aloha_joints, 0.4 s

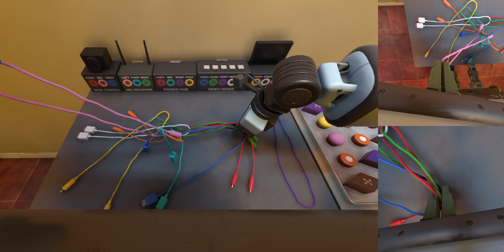R joints 119 48 -94 124 82 -73 22, 447 -145 44, 15 21 -97, 82 -57 0, 6. L joints 159 56 -86 118 -54 107 -126, 361 248 327, 10 -4 -99, -25 -97 2, 3. Torso joints 386. Base. Head 0 55. Camera 194 0 427, 57 0 -82, 0 -100 0
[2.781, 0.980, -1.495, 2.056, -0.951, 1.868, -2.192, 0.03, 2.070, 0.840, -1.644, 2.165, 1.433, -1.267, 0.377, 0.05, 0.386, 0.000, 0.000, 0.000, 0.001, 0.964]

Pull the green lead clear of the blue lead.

[2.786, 1.066, -1.500, 2.014, -0.996, 1.934, -2.308, 0.00, 2.053, 0.894, -1.647, 2.148, 1.439, -1.250, 0.289, 0.00, 0.386, 0.000, 0.000, 0.000, 0.001, 0.963]
